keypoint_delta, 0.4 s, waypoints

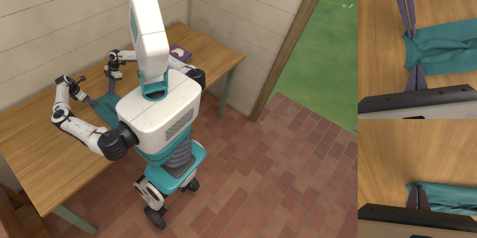R -427 1034 1005, -23 93 -30, 72 -5 -69, 5. L -520 1034 905, 29 93 24, 72 -5 -69, 2. Base. Camera 1053, 2 79 61, 100 -2 0

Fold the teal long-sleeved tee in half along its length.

R501503499505500496498500502 L502503498496500503503500496
